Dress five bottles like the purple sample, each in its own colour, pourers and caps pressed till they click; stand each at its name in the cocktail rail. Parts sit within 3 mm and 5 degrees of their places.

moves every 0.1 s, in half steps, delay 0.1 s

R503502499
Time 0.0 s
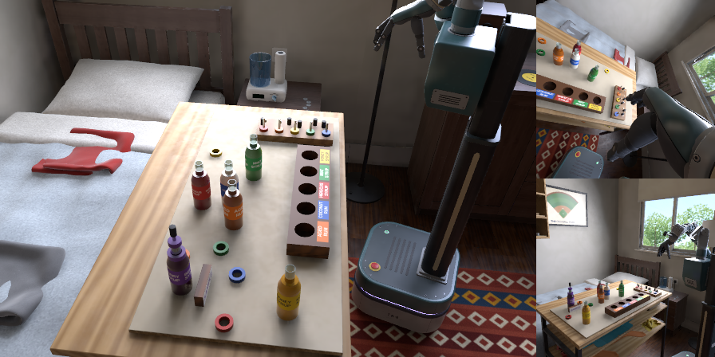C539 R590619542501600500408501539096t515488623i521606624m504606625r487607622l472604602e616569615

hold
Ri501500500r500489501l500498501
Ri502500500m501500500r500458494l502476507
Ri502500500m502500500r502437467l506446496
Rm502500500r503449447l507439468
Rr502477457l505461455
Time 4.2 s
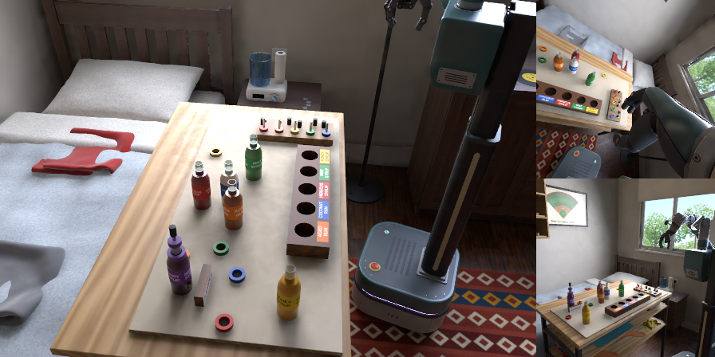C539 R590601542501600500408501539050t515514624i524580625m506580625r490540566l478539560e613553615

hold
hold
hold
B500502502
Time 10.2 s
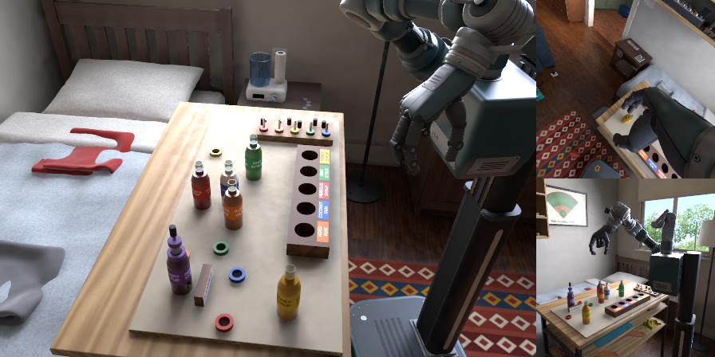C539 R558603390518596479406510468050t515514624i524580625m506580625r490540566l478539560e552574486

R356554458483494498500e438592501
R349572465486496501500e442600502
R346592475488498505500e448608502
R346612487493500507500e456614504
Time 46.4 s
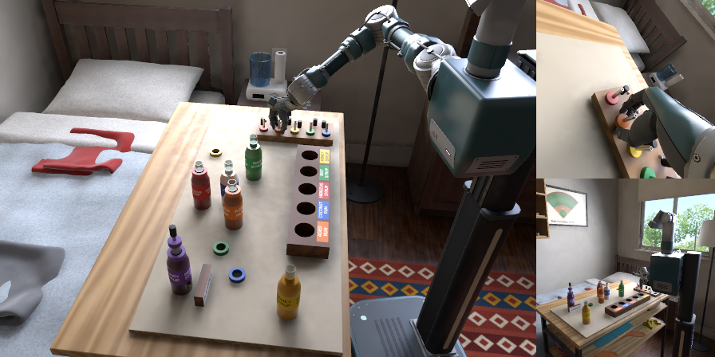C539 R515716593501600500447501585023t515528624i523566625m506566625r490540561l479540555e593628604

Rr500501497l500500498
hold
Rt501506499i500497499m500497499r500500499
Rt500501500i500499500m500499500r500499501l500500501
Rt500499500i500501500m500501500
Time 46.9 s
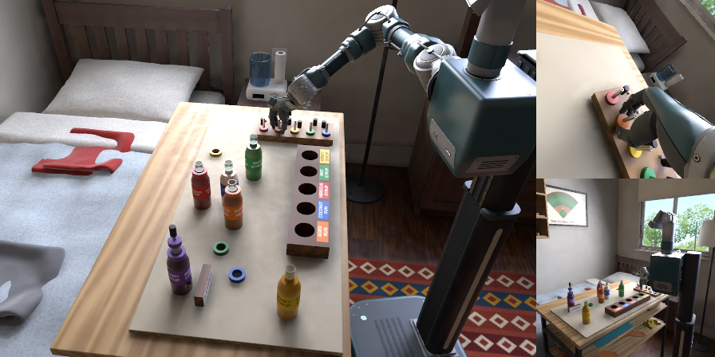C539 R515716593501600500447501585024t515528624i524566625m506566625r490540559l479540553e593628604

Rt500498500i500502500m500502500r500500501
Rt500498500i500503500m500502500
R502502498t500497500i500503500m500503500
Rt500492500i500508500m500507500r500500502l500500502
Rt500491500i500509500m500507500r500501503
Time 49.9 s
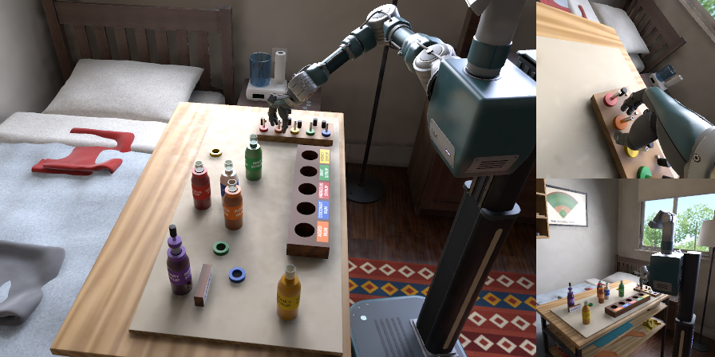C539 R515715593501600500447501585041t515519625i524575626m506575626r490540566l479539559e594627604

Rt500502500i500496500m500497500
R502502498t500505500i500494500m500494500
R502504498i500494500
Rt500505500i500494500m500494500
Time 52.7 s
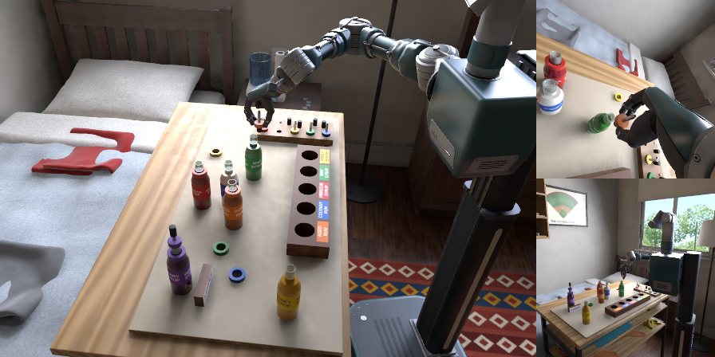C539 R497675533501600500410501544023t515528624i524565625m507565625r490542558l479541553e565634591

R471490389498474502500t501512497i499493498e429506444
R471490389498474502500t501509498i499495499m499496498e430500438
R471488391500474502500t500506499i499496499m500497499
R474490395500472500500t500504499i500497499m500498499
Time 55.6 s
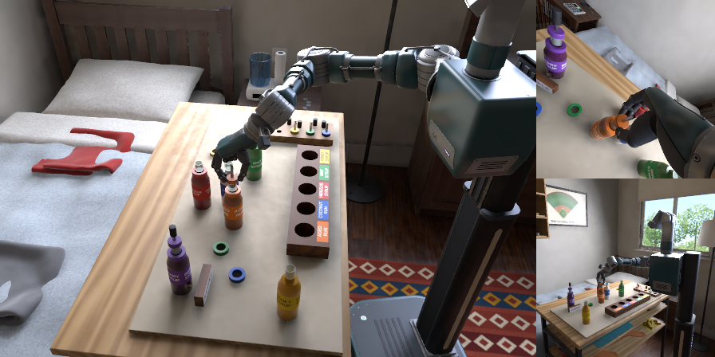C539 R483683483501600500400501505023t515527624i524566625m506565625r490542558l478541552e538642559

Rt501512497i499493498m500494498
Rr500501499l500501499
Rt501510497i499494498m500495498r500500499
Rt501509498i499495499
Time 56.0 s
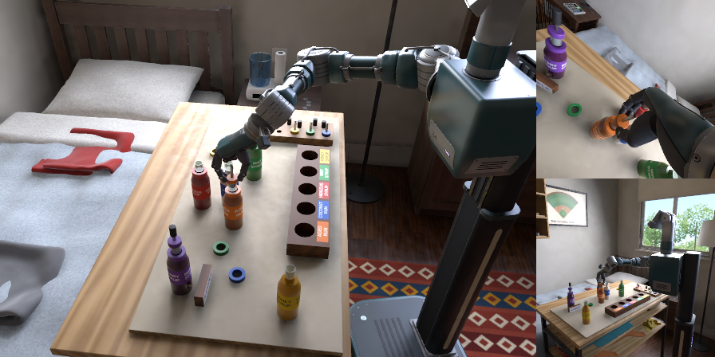C539 R483683483501600500400501505023t515527624i524565625m506565625r490543556l478542551e538642559

Rm500496499
Rt501511497m500495498
R504496497t500506499i499497499m500497499
R504490497t499500500i500500499m500499500
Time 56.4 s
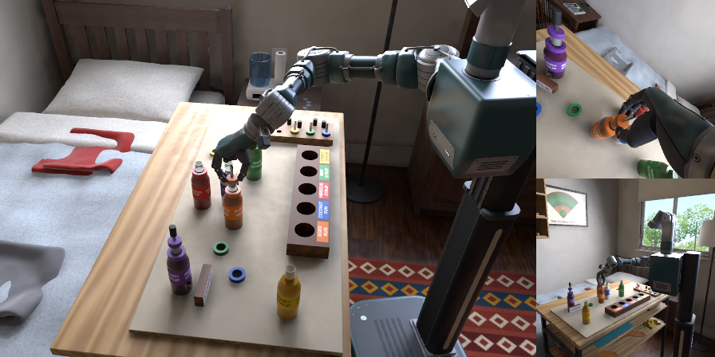C539 R483683483501600500400501505023t516527624i524566625m507565625r490543556l478542551e538642559

R504486497t500499500i500501500m500501500
R504486497t500498500i500502500m500502500
R504488497t500498500i500502500m500503500
R502492498t500497500i500503500m500503500
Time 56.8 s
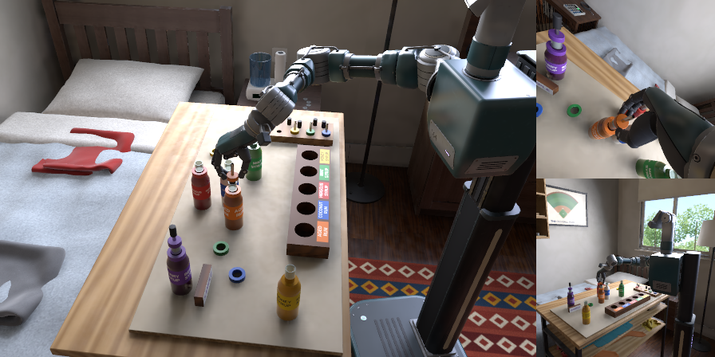C539 R483680482501600500400501505028t515525624i524568625m507567625r490543556l478542551e538640559

R502496498502500500500t500506500i500494500m500494500r500497510l501497509
Rt500512500i500489500m500489500
Rt500506499i499498499m500498499r500498507l501498507
Rt500501500i499499500m500499500r500500502
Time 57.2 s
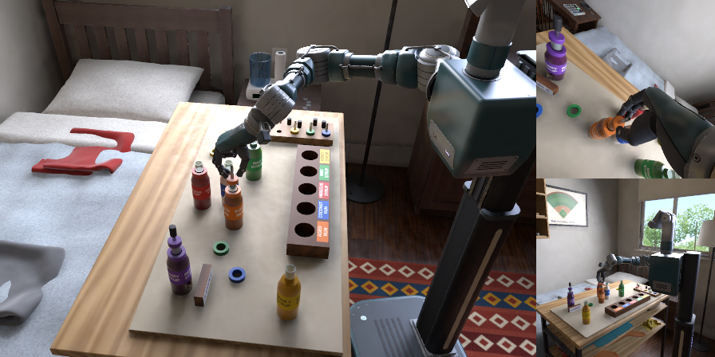C539 R483679482501600501400501505013t515532624i524561625m507560625r490540565l479539559e537640559

R502504500t500503500i500497500m500497500
Rt500502501i500497501m500496501
R502508500t500504500i500495500m500496500
R504514497t500503499i500498499
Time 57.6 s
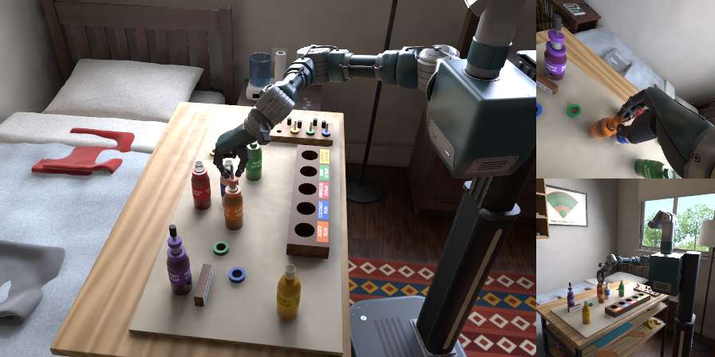C539 R483680483501600500400501505010t515534625i524559626m507558625r490540566l479539560e538640559

R504524497t500508497i499495498m499496498r500500498l500500498
R504530497t500501500i500499500m500499500r500500501l500501500
R506540499t501506499i500497500m500498500r500500499l500500499e505510505
R508548499t501511497i499495499m500497499r500500497l500500498e505510505
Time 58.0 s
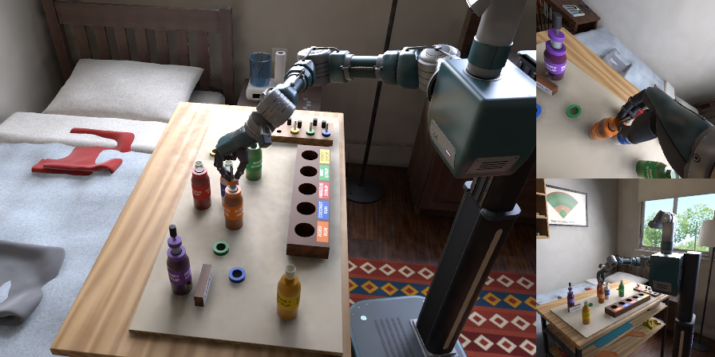C539 R483681482498600500400499505006t515534624i523556625m506555624r490540565l479539559e538641559

R508550499t502513496m500496499r500500497l501500497
R508552501r500500497
Rr500500497l501501498
Rl500500498
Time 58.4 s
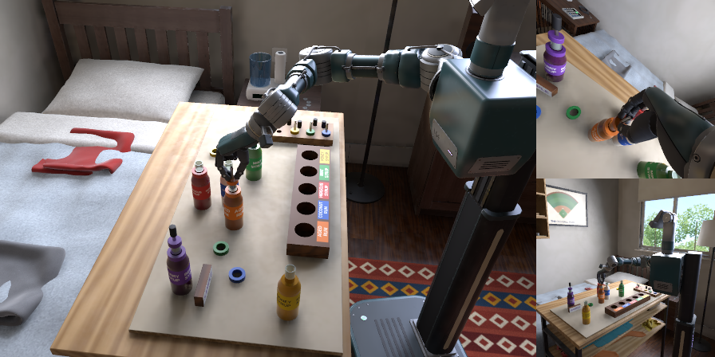C539 R483681482497600499400497505005t514535624i523557625m506553624r490540561l479540556e538641559

hold
R506544501t502512496m500499499r500501497l500500498
R506530499
R504518499t502511497m500500499l500501498
R504506499t502512496m500499499r500501498l500501498
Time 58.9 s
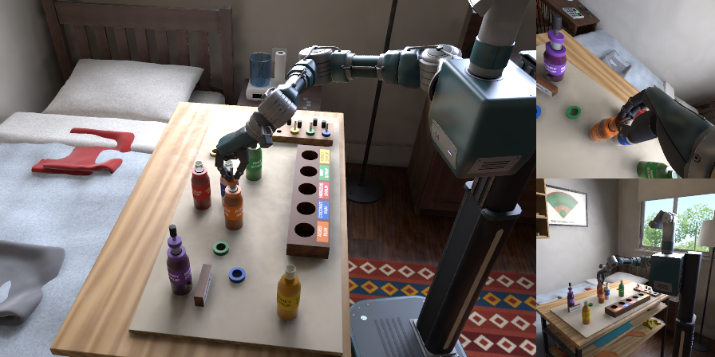C539 R483681482498600499400498505005t514535624i523557625m506553623r490541558l479540553e538641559

R504498499t502511497i500496499m499500500r500501499l500500499
R504492499t501505498i500500499m500503501r500500502l501500502
R506486499t500496500i501506501m500508502r500499506l501499505
R506476497t500492501i500507501m500509502l500499504
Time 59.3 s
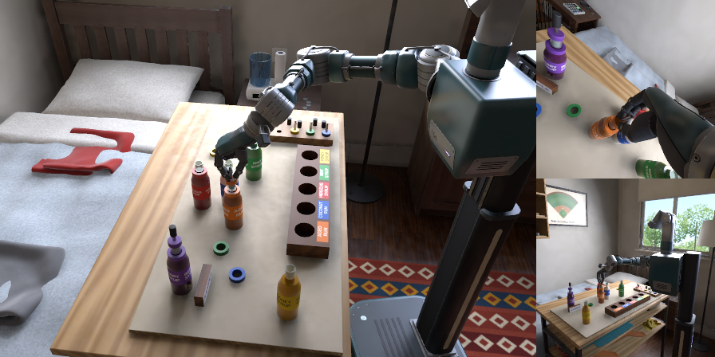C539 R483680483501600500400501505001t515539623i523556624m506555624r490541558l479540553e538640559

R504464497t500491502i500506501m500507501
R502450498t500495501m500503500r500500502l500500502
R503450504t500498500i500501500r500500502e497468505
R504460516r500500502
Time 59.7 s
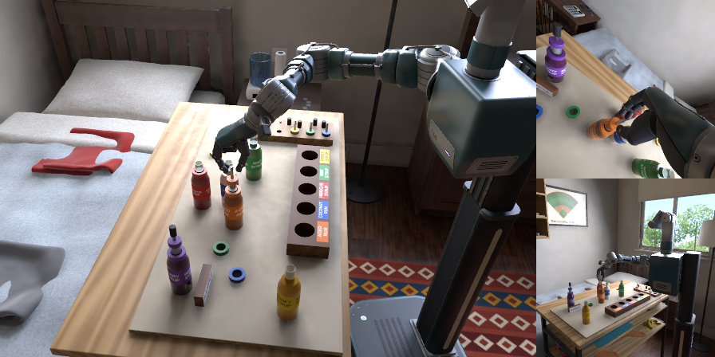C539 R483671483501600500400501505018t515530624i523563625m506563625r490540564l478539557e537636559

R508482537t500501500r500500502l500500502
R512498565r500500502
R515512587t500497500i500503500m500503500
R517518601t500497500l501500501
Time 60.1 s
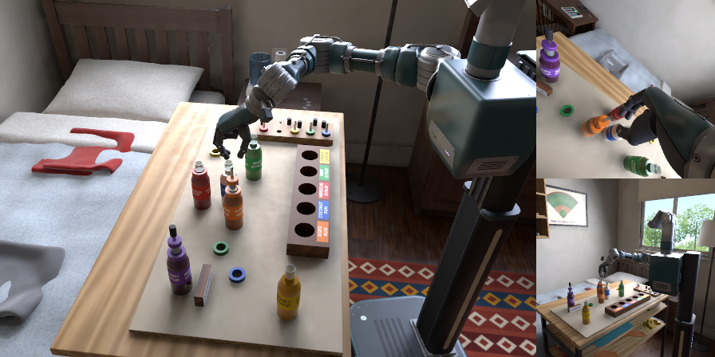C539 R485669495501600501400501505018t515530624i523564625m506564625r490540566l478539559e543635569

R516522607
R516526607e575488582
R516526605
R518526604
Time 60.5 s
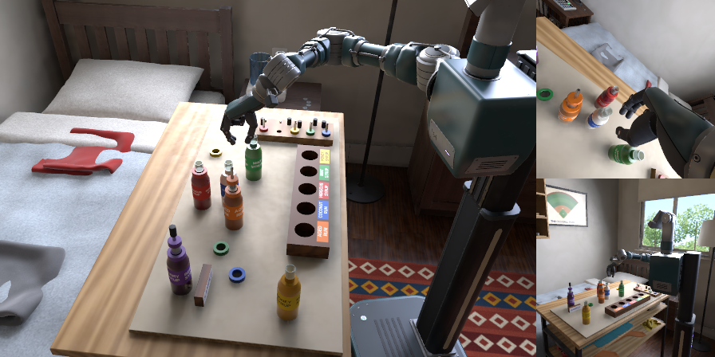C539 R488673515501600500400501505023t515528624i524566625m506566625r490540566l479539560e558634586

R518528606
R518528606
R516526605
R516526605
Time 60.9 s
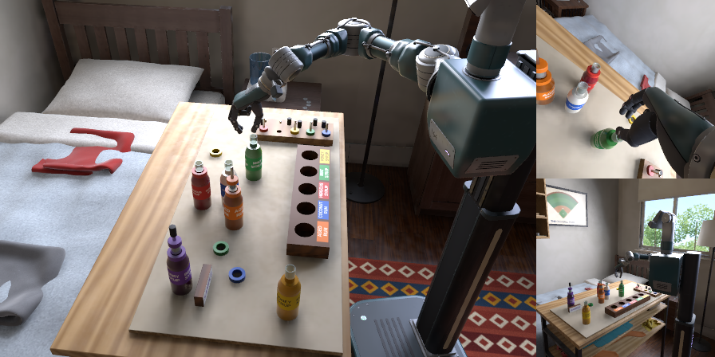C539 R491678537501600500400501504023t515528624i524566625m506566625r490540566l479539560e575632597

R516526607
R516526607
R516526607
R518526604
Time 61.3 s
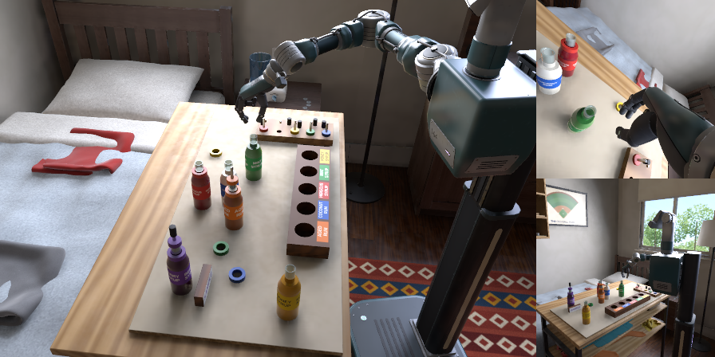C539 R494684559501600500400501504023t515528624i524566625m506566625r490540566l479539560e589627603

R518526606
R516526607
R516530605
R518534603
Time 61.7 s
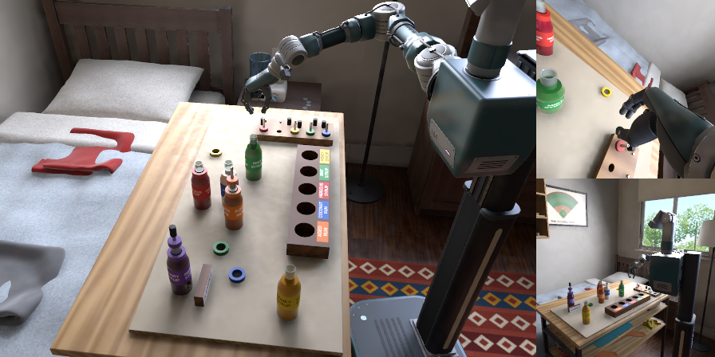C539 R497689581501600500400501504023t515528624i524566625m506566625r490540566l479539560e599623605

R517542597
R515550587
R510550565
R508546537500500500500
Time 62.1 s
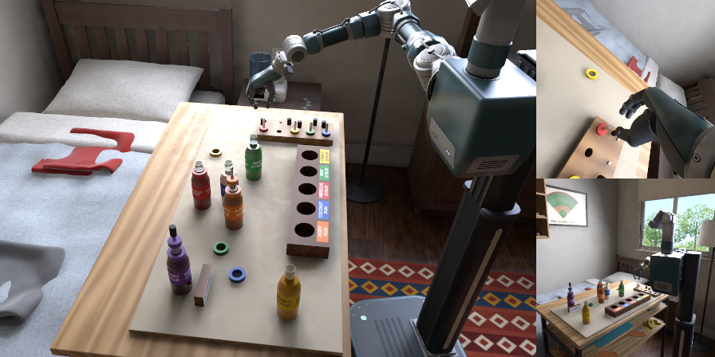C539 R499698601501600500400501505023t515528624i524566625m506566625r490540566l479539560e601622605

R504534514
R504520501
R502508498
R501504496
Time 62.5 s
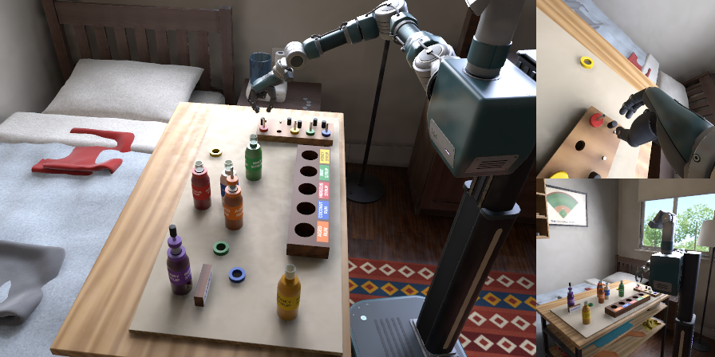C539 R500704604501600500400501504023t515528624i524566625m506566625r490540566l479539560e599623605

hold
hold
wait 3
R503500495
hold
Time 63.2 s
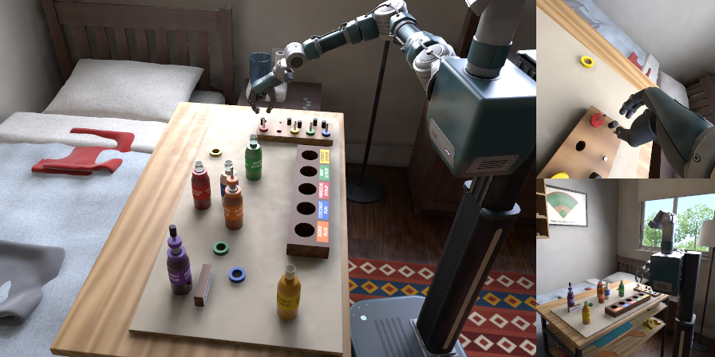C539 R500704604501600500400501504023t515528624i524566625m506566625r490540566l479539560e599623605

hold
hold
R502506498
R502516498
R503530495
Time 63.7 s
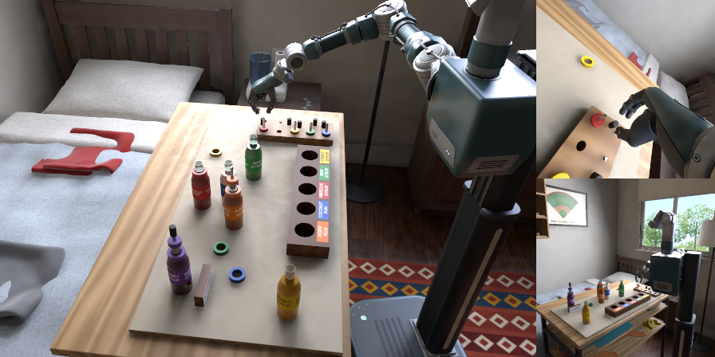C539 R500705604501600500400501504023t515528624i524566625m506566625r490540566l479539560e599623605

R503538495
R504534497
R502524498
R504514497
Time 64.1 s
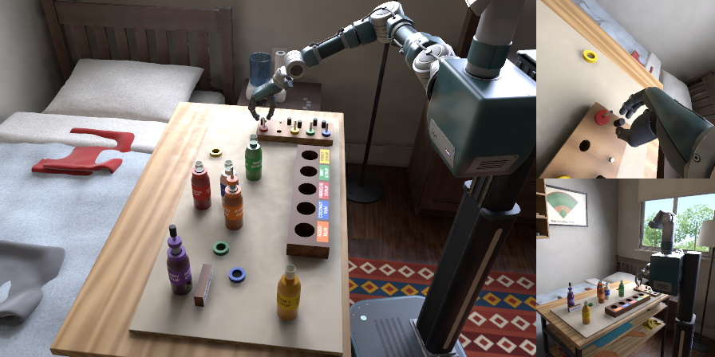C539 R500712604501600500400501504023t515528624i524566625m506566625r490540566l479539560e597625604

Rt500503500i500497500m500498500
R504502497t500506500i500495500m500495500
R502502498i500495500
Rt500505500i500495500m500495500
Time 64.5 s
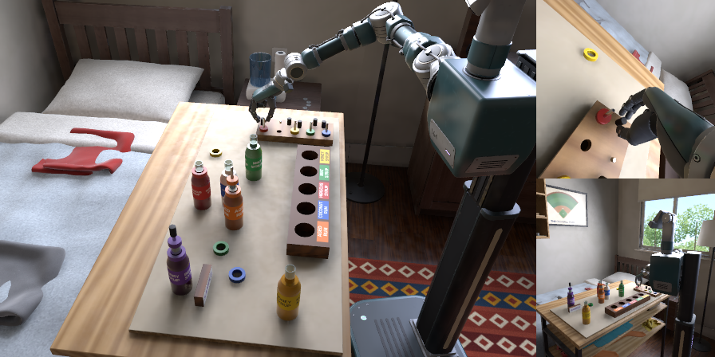C539 R500713604501600500400501504014t515533624i524562625m506562625r490540566l479539560e596625604

Rt500500499i500499500m500499500
Rt500504498i500497499m500498499r500500499l500500499
Rt501509497i499495498m500496498r500500497l500500497
Rt501511497i499494498m500495498
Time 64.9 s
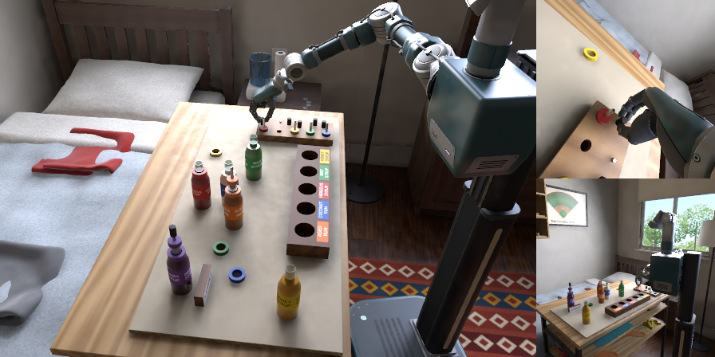C539 R500713604501600500400501504009t515536623i524559625m506560625r490540565l479539559e596626604

R502490498r500500497l501500497
R501474496r500500497l501501498
R500450490m500495498r500500497l501501498
R501434480r500500497l500500498
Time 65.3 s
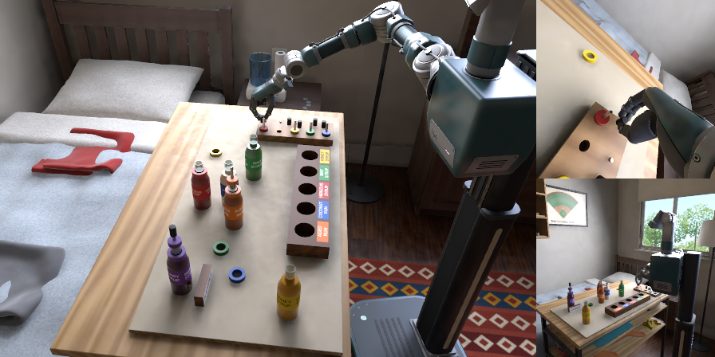C539 R500708603501600500400501505007t515537623i523558625m506559624r490540561l479540555e598624605

R498422460r500500497l500500498
R495420438
R491430416500498500500r500501497l500501498
R489444404
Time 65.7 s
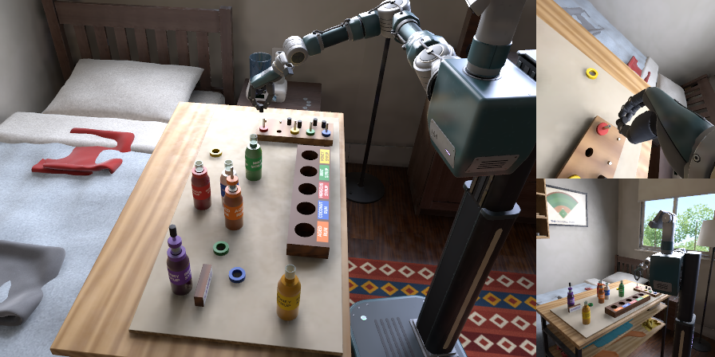C539 R499692592501600500400501504007t515537623i523558625m507559624r491540558l479540553e601621605

R486456395500496500500
R486464393r499501499l500501499
R487470391
R489472390500498500500
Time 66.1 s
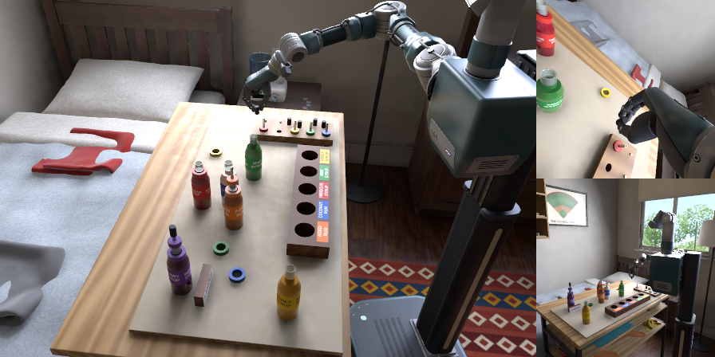C539 R495684571501600500400501502007t515537623i523558625m507559624r490542557l478542551e595625604

R487470391500496500500i499496499r500501499e446518488
R487470391e441516485
R487470391e434516478
R487472391500498500500e429518472
